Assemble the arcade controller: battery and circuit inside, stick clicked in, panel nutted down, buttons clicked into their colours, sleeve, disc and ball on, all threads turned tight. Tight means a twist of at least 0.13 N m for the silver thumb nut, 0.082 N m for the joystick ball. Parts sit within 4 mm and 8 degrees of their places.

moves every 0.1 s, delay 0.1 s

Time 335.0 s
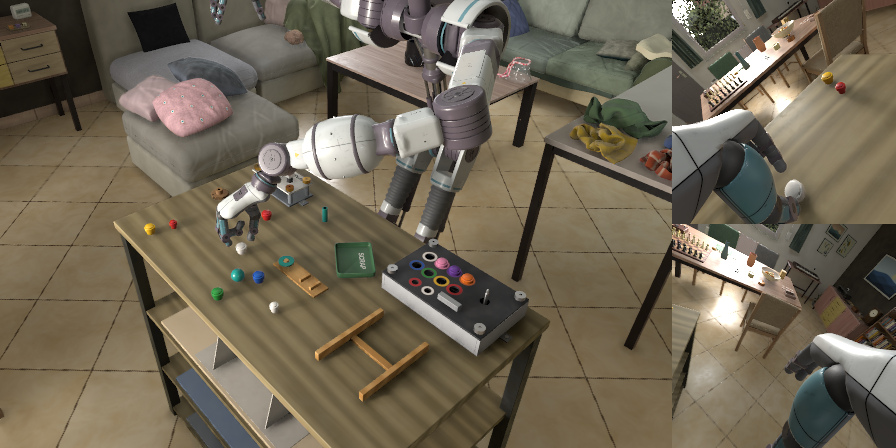C537 R424636715500600500403500477119t521486652i530630654m506630655e467630825 L435729540500600501592500539022t521471653i522412655m509446593e568637530

L501504502
L500506501
L500507500
L500506500
L500506500
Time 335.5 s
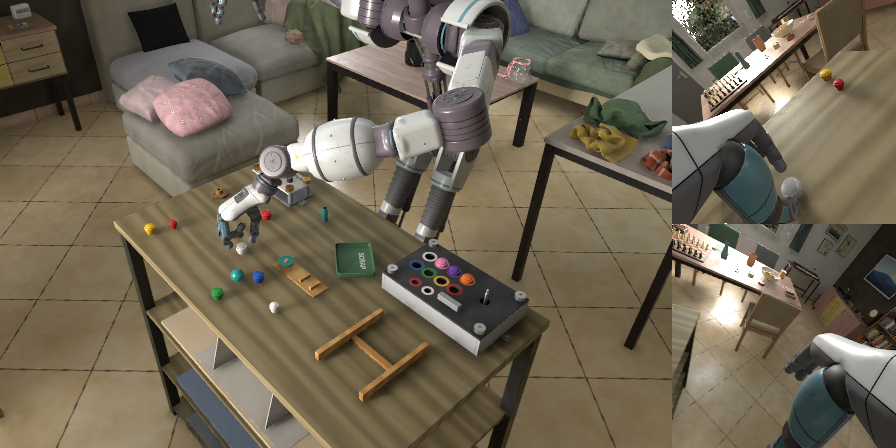C537 R424636715500600500403500477119t521486652i530630654m506630655e467630825 L436731540500600500592500539022t521471653i522412655m509446593e568639530

L500506500
L500506500
L500505500
L500504500
hold
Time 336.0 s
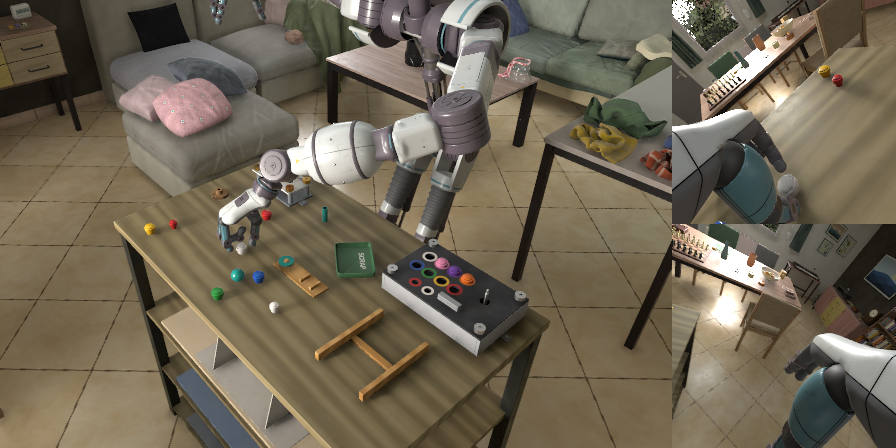C537 R424636715500600500403500477119t521486652i530630654m506630655e467630825 L436734540500600500592500539022t521471653i522412655m509446593e568640530

L500501500
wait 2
L500500500500501500500t500496500i500502500
Lt500493500i500504500
hold
Lt500495500i500504500
